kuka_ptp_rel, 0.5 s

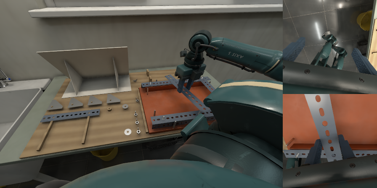R joints 95 105 -87 124 -87 98 35, 274 -454 147, -1 0 -100, -27 -96 0, 39. L joints 166 85 -130 125 -64 116 -98, 278 366 289, 1 0 -100, 62 -78 1, 110. Torso joints 415. Base. Head -39 43. Camera 94 -52 478, 57 -46 -68, -63 -78 0

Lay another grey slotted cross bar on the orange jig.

R: PTP_REL {A1 -0.38, A2 9.32, A3 0.86, A4 -8.30, A5 -1.96, A6 0.57, A7 -5.70}
R: GRIP(0.0)
L: PTP_REL {A1 -0.04, A2 0.09, A3 -0.04, A4 0.00, A5 -0.11, A6 -0.01, A7 -0.07}
